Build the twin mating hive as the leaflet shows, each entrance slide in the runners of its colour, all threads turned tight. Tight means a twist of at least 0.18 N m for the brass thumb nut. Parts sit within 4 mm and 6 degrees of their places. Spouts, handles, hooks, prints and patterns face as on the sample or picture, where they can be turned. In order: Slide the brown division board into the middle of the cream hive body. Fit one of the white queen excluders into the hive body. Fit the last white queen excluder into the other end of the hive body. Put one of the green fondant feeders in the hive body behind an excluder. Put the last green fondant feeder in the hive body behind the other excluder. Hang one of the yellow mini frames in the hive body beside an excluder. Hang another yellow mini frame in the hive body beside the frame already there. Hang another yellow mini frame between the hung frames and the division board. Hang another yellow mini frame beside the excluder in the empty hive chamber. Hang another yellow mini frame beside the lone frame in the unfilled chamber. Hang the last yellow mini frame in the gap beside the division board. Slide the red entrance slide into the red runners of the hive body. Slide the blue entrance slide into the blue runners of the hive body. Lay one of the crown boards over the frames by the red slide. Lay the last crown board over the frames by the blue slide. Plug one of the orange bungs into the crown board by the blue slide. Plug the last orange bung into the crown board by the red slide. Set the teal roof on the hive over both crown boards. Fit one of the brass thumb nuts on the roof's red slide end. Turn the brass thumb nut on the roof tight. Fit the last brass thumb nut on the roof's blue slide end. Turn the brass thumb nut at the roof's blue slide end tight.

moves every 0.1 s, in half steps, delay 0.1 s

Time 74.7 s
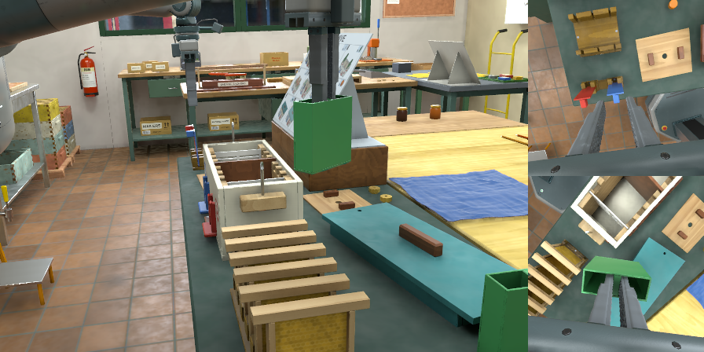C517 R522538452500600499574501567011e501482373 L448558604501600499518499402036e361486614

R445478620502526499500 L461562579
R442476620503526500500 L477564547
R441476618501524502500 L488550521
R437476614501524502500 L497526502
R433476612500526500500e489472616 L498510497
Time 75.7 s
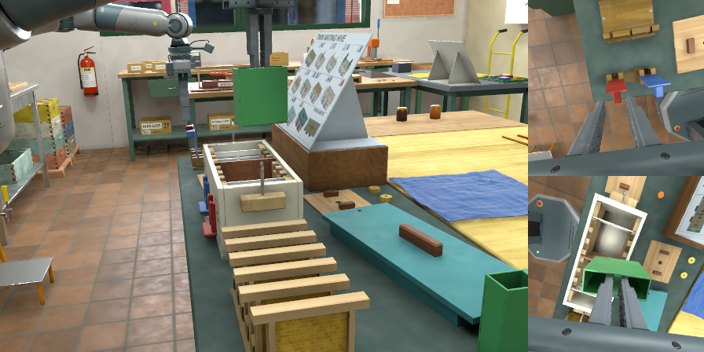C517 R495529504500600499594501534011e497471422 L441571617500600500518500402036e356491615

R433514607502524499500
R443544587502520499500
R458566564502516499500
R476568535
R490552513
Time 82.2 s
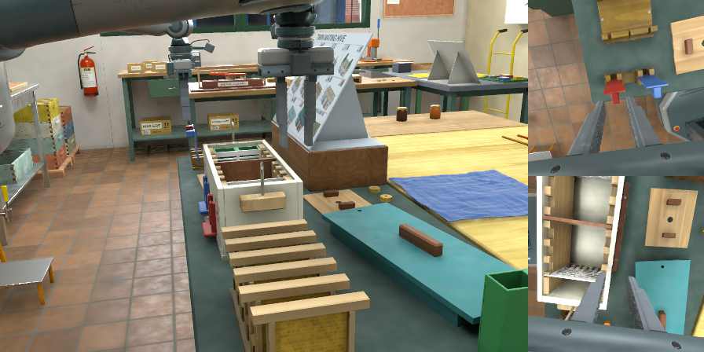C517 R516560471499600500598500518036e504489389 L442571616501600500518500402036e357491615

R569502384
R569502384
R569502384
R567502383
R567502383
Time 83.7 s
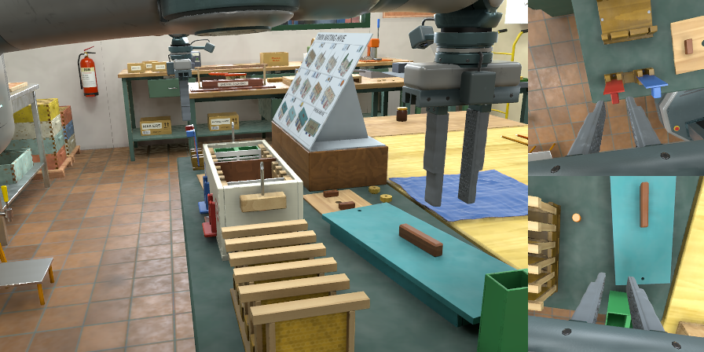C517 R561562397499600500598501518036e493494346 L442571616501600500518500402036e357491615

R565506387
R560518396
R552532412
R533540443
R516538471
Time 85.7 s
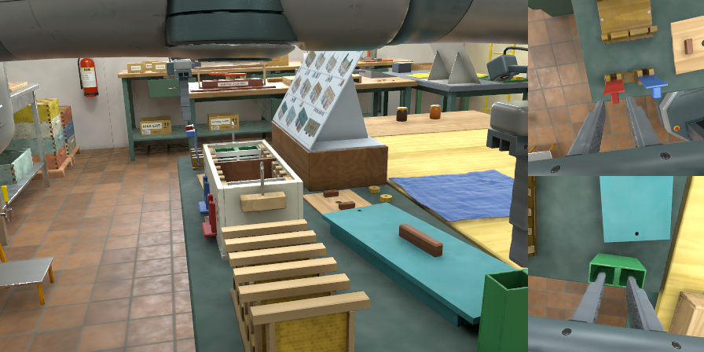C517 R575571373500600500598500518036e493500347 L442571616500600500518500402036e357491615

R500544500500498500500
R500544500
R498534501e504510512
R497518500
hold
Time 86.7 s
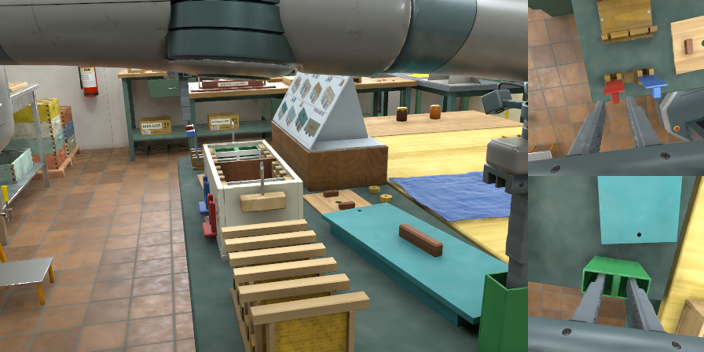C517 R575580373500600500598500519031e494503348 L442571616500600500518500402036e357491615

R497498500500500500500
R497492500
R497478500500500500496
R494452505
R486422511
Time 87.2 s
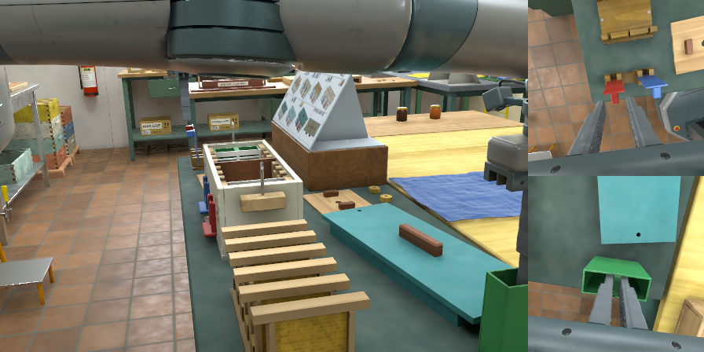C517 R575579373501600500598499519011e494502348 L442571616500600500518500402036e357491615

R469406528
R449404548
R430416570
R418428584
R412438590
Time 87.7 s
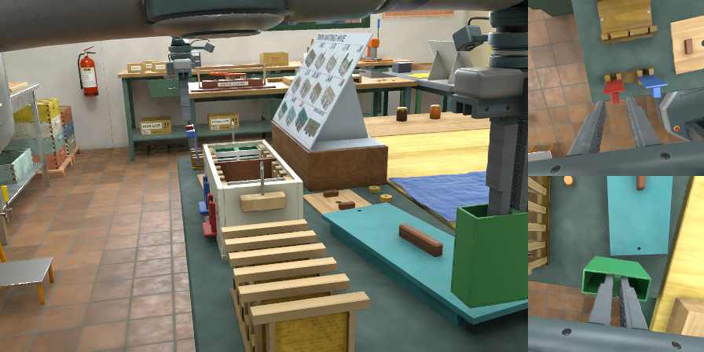C517 R565559384502600500598499519011e490493341 L442571616500600500518500402036e357491615

R409444592
R409446592e498470504
R409446592 Le504498499
R409446592
R407444593
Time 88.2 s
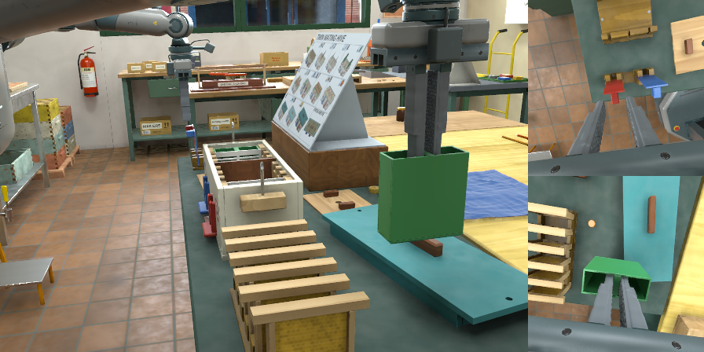C517 R546548404502600500598498519011e488487340 L442571616501600500518500402036e357491615

R407446593500502503500
R409446595
R410448594
R409446592
R409446592
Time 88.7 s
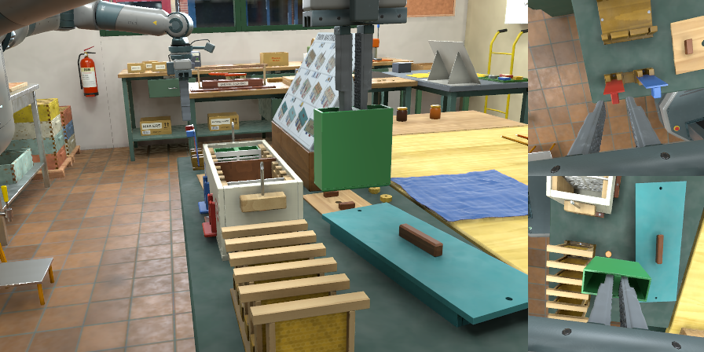C517 R527537424501600499598499518011e491480348 L442571616500600500518500402036e357491615

R408446591e517458560
R409450592e517456567
R407458593e516456572
R407478593e519468576
R408504591e520480580
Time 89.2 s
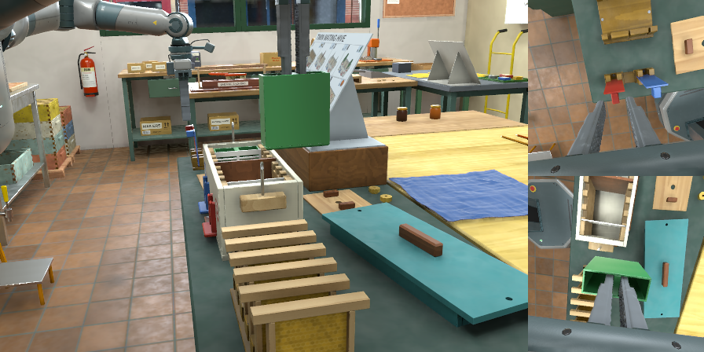C517 R508527445501600499598499518011e495471362 L442571616500600500518500402036e357491615

R421536578
R441568558
R465580533
R481572511
R491544502
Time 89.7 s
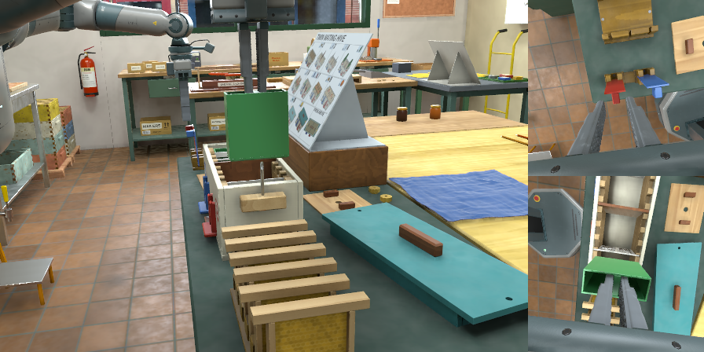C517 R496538457501600499598500518011e498473372 L442571617500600500518500402036e357491615

R496520498
hold
hold
hold
hold
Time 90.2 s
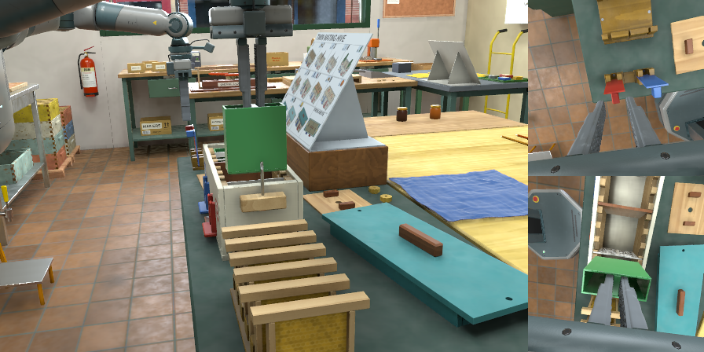C517 R496543458500600500598500518011e499476372 L442571617501600500518500402036e357491615

hold
R499498496
R501498494
hold
hold
R499498496
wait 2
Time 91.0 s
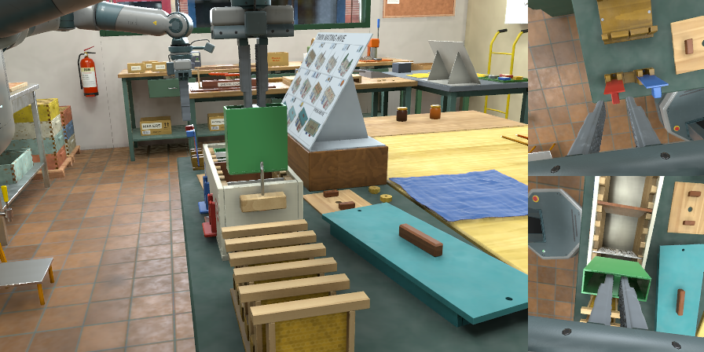C517 R496543457500600500598500518011e499476372 L442571616501600500518500402036e357491615

R499504498
R499512498503500500500
R497522500
R499524498
R499526498
R499526498
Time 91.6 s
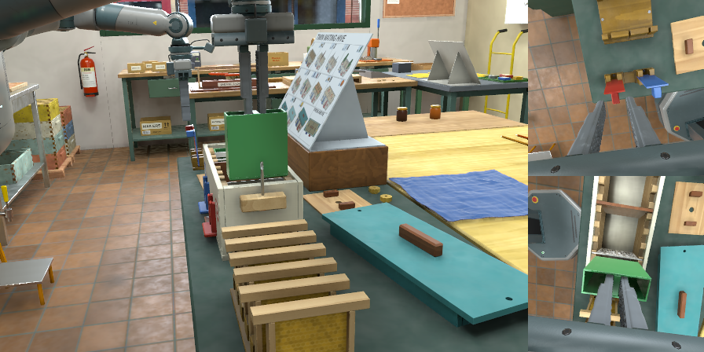C517 R496546457500600501598500518011e500479372 L442571616501600500518500402036e357491615

R499532498e504512505
R499538498
R498550497
R498564497
R499572496
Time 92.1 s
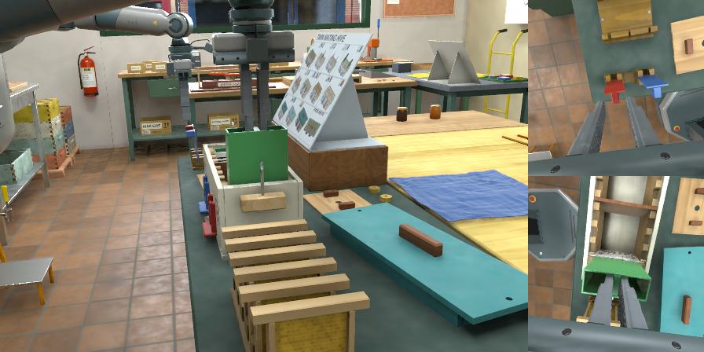C517 R496555457500600501598500518011e501484372 L442571617501600500518500402036e357491615

R500576497
R498574497
R498570497
R496556498
R498544497
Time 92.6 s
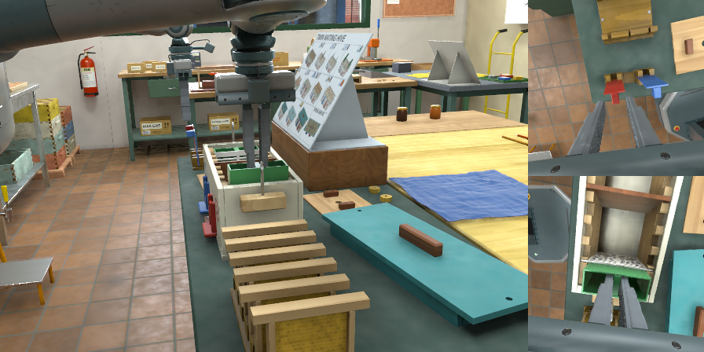C517 R496571457500600501598500518011e502494373 L442571616501600500518500402036e357491615

R498530497
R499520498
R499510498
hold
hold
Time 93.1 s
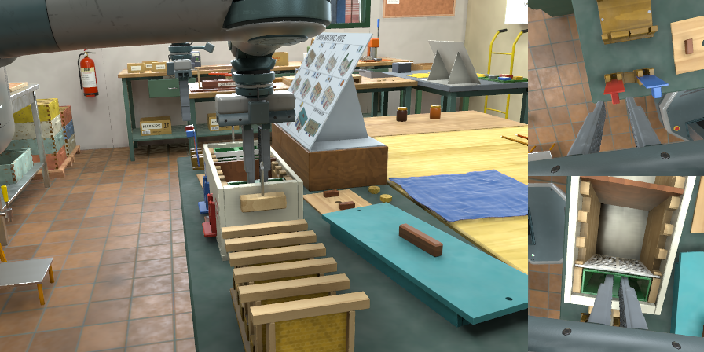C517 R496577457500600501598500518011e502497373 L442571616501600500518500402036e357491615

hold
R498500497500500500515
hold
hold
hold
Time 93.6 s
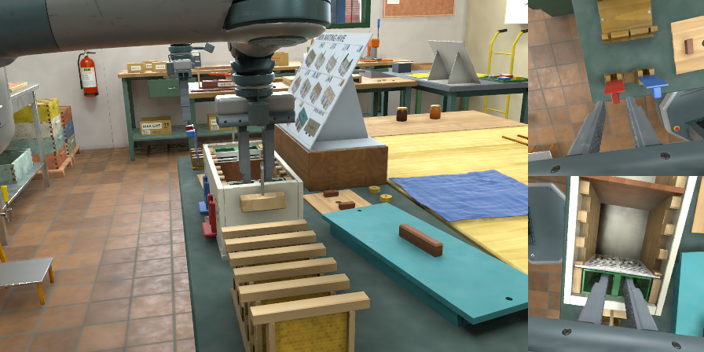C517 R496578457500600501598500518026e502497373 L442571616501600500518500402036e357491615

R499490498
R499478498e500482503
R500454497
R500430497
R500408487500512500500
R500396470500532500500
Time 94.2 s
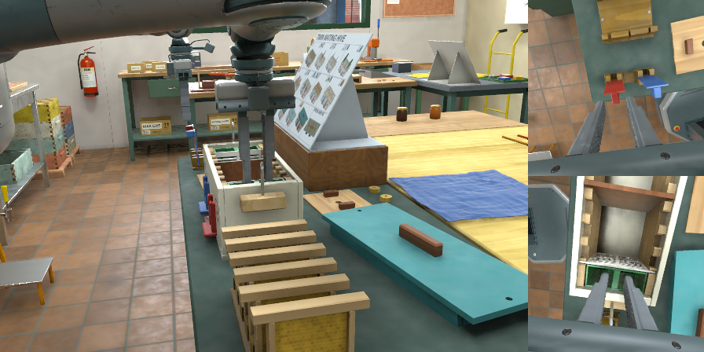C517 R496567457500600501599500517026e502490372 L442571617500600500518500402036e357491615

R501408444500556500500
R502436426500578500500e475464429
R503470413498590501507e472478421
R504494408498598501500e469490418
R505506406498598501500e468502419
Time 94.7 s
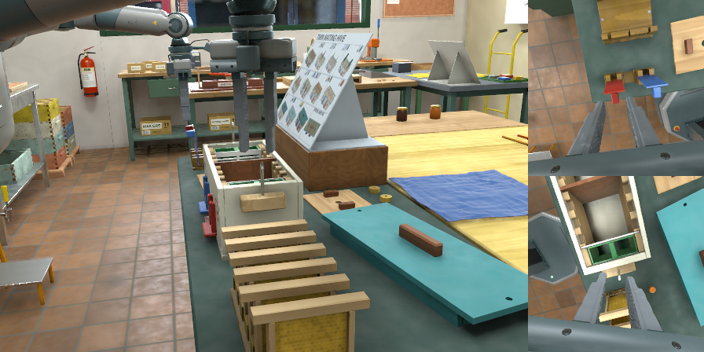C517 R497555445501600501595500470033e497483361 L442571616501600500518500402036e357491615

R504508408500600500500e465510419
R504514408498600501500e463514420
R504518408498600501500e459514418
R505536412498592501500
R504560425500580500500
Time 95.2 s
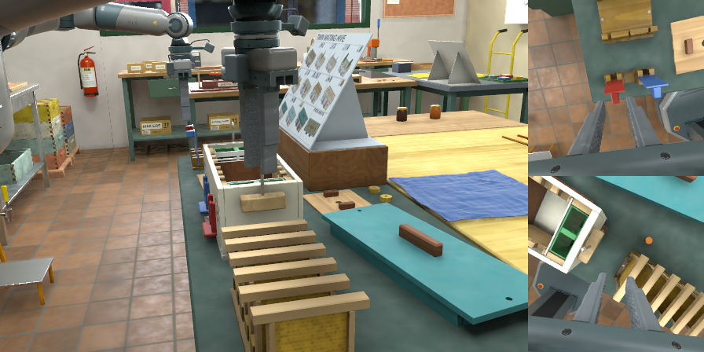C517 R498559423500600500544500410033e487485339 L442571616501600500518500402036e357491615

R501572444500558500500
R499564468500534500500
R499542486
R499520498
hold
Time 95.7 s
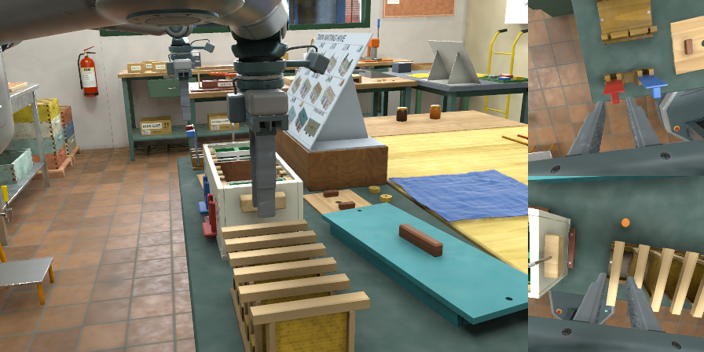C517 R499571416500600500518500402033e484492333 L442571616500600500518500402036e357491615

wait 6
R497498500
hold
hold
R500504500
R500512500499500498500
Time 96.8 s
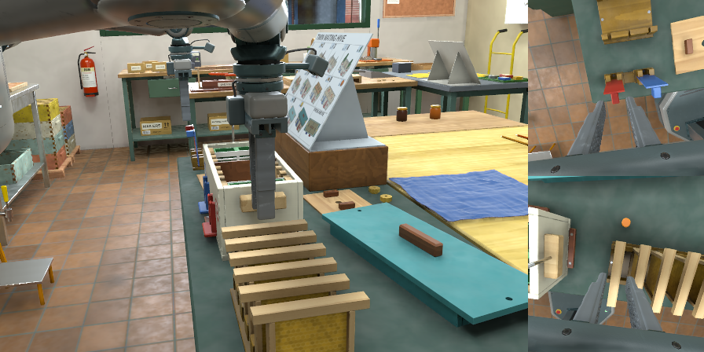C517 R498571416500600500518500402033e484492333 L442571616501600500518500402036e357491615

R500522500
R500530500
R499528498
R499522498
hold
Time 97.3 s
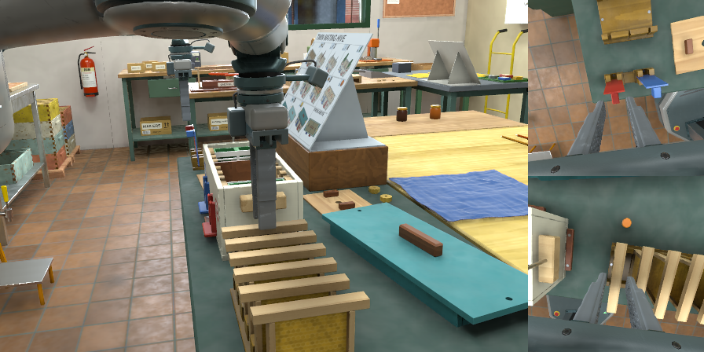C517 R499575417500600499518499402033e485494334 L442571616501600500518500402036e357491615

R499504498
hold
R499500498500500500479
hold
hold
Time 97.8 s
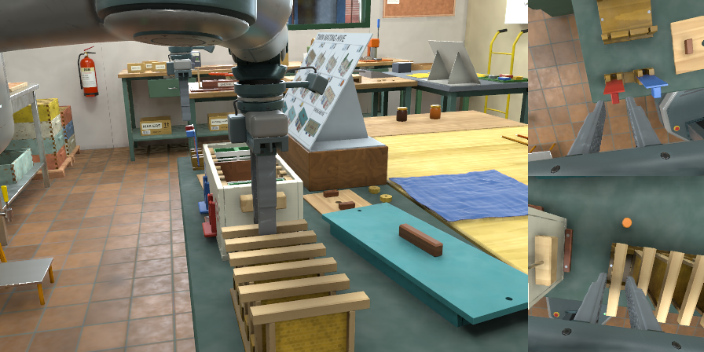C517 R499577417500600499518499402016e486495334 L442571616501600500518500402036e357491615

R498498497
R498496497
R498484497500500500494e501486504
R499468498
R499446498
R499426498
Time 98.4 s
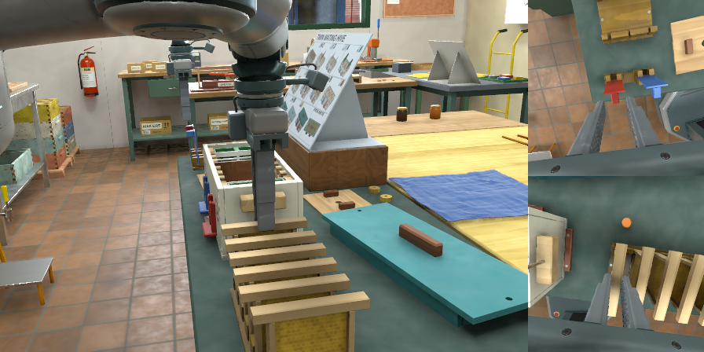C517 R499575417500600499518499402016e485493334 L442571616500600500518500402036e357491615

R499402498
R499384498
R497370502e494442505
R496366511e499434518
R494370532e509430536
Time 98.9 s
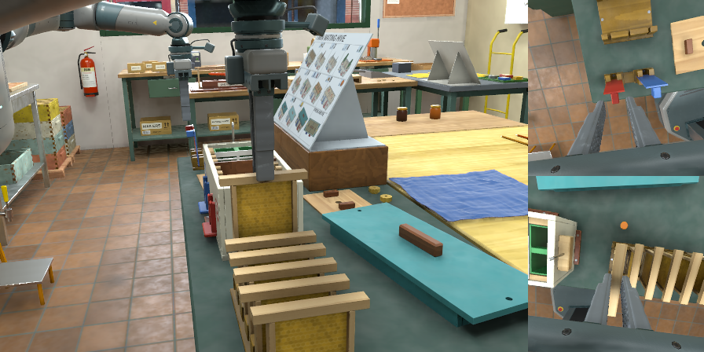C517 R499551417500600500518500402016e483481334 L442571616500600500518500402036e357491615

R490380554e520430560
R486402585e533434585
R483424607e540438607
R482450623e543448622
R479468630e541458629
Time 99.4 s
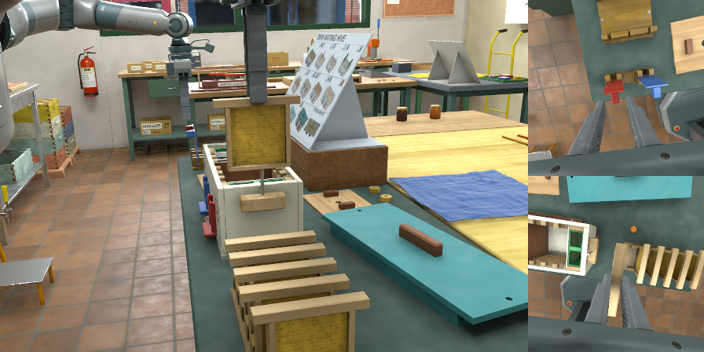C517 R497530430500600499518499402016e488470346 L442571616500600500518500402036e357491615

R479484633e536468630
R477496634e532476633
R477506634e527484634
R479512633e523494635
R480516634e516498635
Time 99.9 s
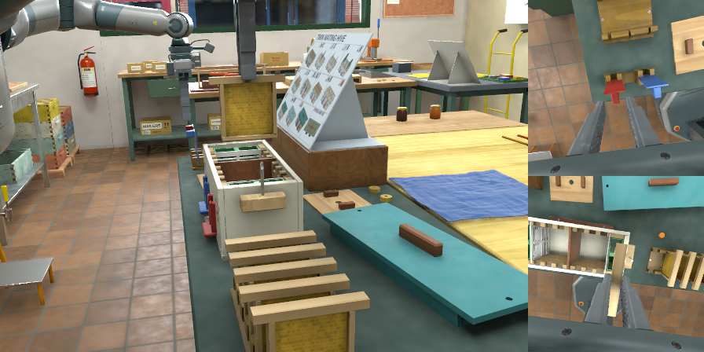C517 R493527459500600499518499402016e495462375 L442571617500600500518500402036e357491615

R480518634e508502636
R479518633
R479518633
R479518633
R479520630
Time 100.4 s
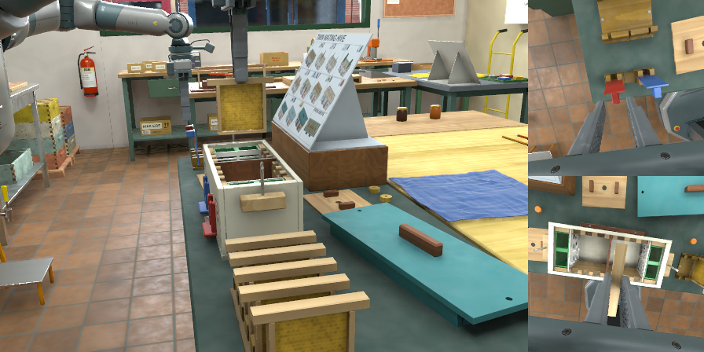C517 R488531492500600499518499402016e496462410 L442571617500600500518500402036e357491615

R481530619
R483542602
R488544568
R495540536
R497524510503500500500
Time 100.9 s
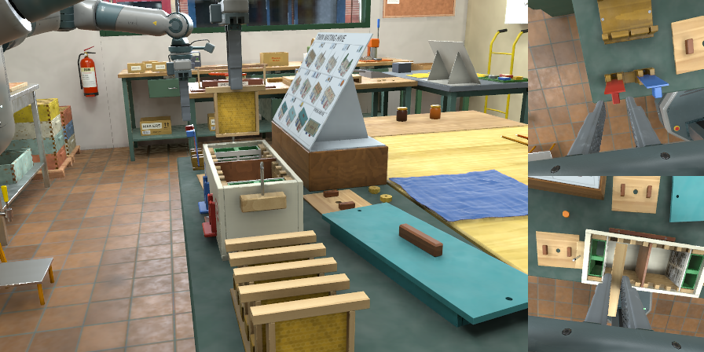C517 R485539515500600499518499402016e493467430 L442571617501600500518500402036e357491615

R500510497
hold
hold
hold
R499506498502500499500
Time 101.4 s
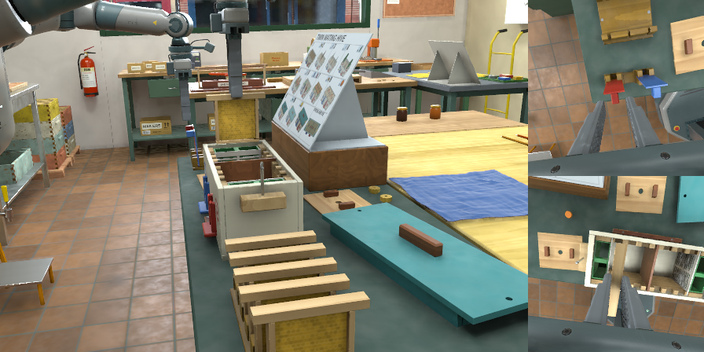C517 R485541515500600500518500402016e493469430 L442571616501600500518500402036e357491615

R500518497
R500536497
R499554496
R500568497
R499576498
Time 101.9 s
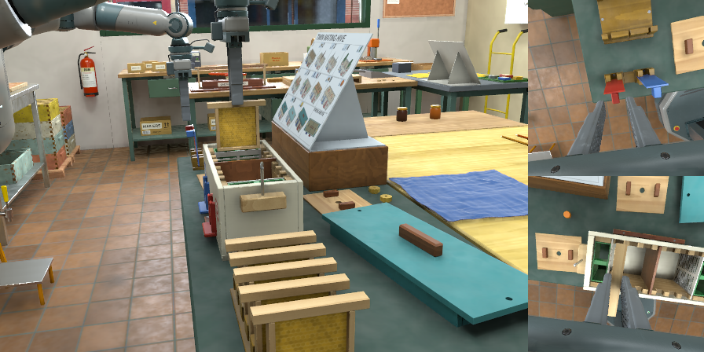C517 R485548515500600500518500402016e495473431 L442571616501600500518500402036e357491615

R498580497
R498578497
R498568497
R498556497
R499544498
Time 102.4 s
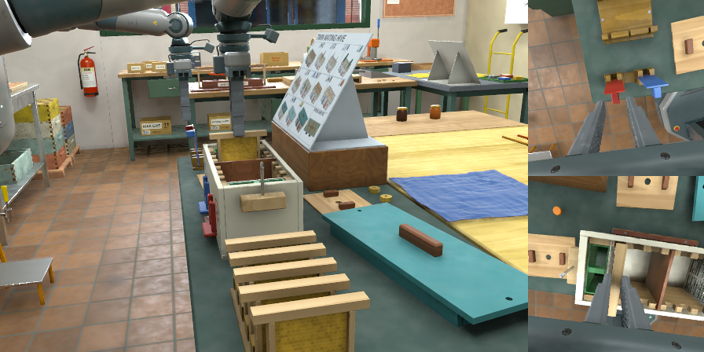C517 R485564515500600500518500402016e496481432 L442571617501600500518500402036e357491615

R498536497
R498528497
R499520496e499508506
R498512497
R499504498
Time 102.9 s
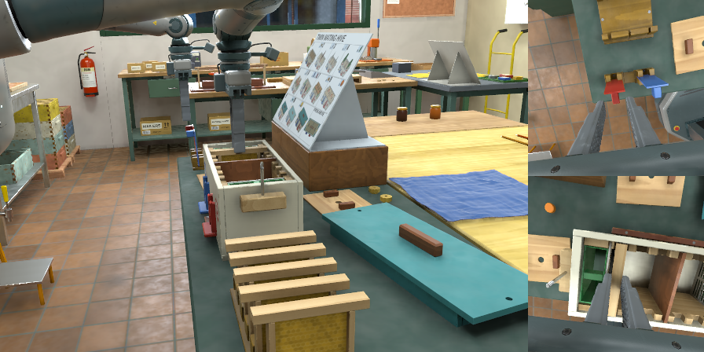C517 R485572515500600500518500402016e497486432 L442571617501600500518500402036e357491615

hold
hold
R499500498500500500510
R499500498500500500506
hold
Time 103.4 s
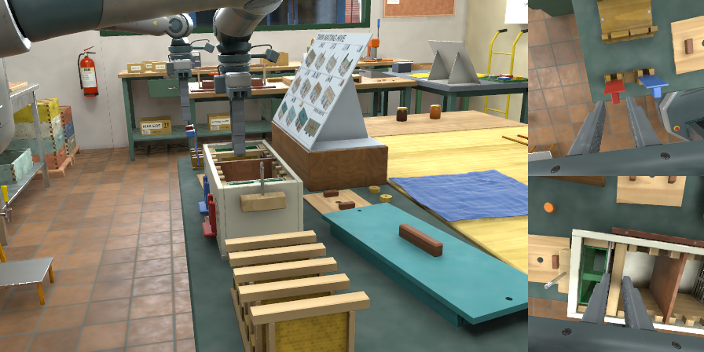C517 R485572515500600500518500402026e497485433 L442571616501600500518500402036e357491615

R499500496
R499498496
R499488496
R498474494
R496450481
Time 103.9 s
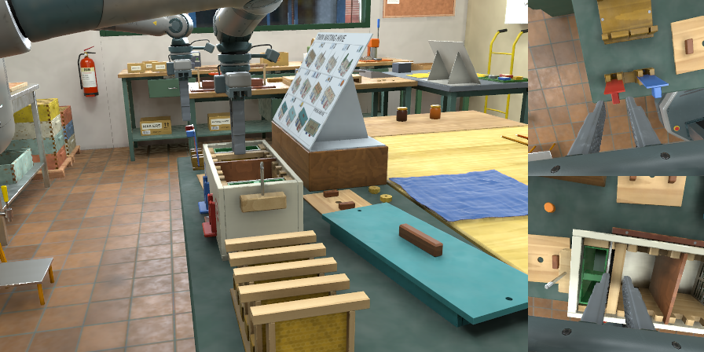C517 R485571515500600500518500402022e497485432 L442571617500600500518500402036e357491615

R494436462
R491444427
R487464395500500500510
R486484374
R487494368
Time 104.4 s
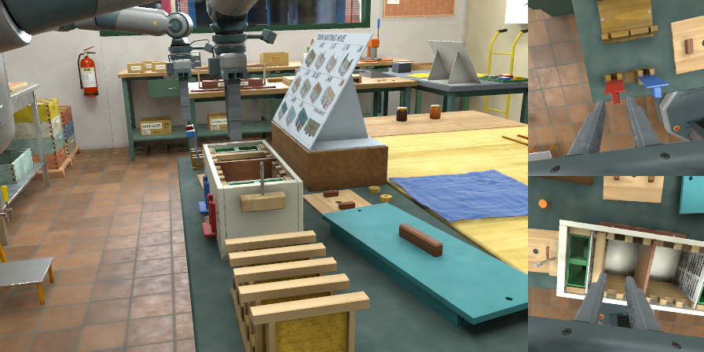C517 R483562500501600501518501402032e500477417 L442571616501600500518500402036e357491615

R488500367
R491502367
R494502368e505498379
R498502367e498498377
R503500366e492500374
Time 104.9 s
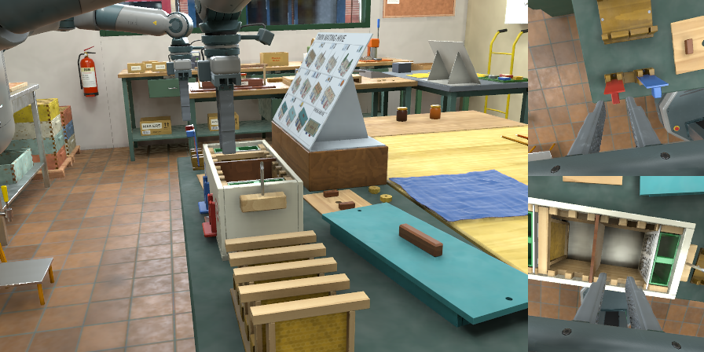C517 R482562475501600501519501402032e502476396 L442571617501600500518500402036e357491615

R508502367e485504369
R514500368
R519502371
R526500371
R533502373
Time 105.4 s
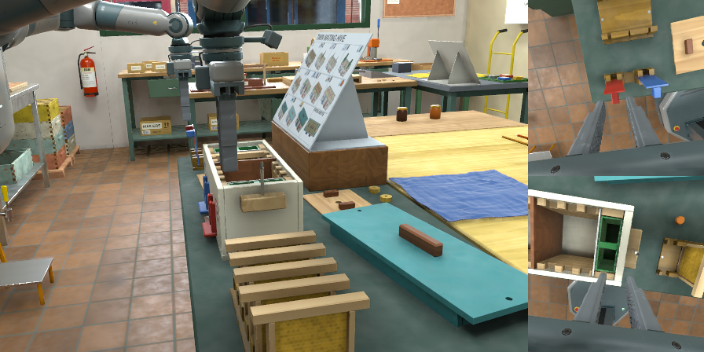C517 R485563444500600501518501402032e496478361 L442571616501600500518500402036e357491615

R542500375e449520374
R546500377e443518383
R550502379
R548506380
R545518392
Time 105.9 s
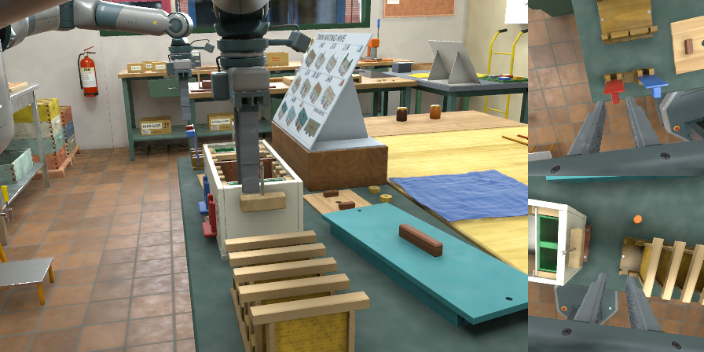C517 R494563420500600501519501402032e486482338 L442571616501600500518500402036e357491615

R537532408
R523540441
R510538470497500500500
R503524490
R499510498
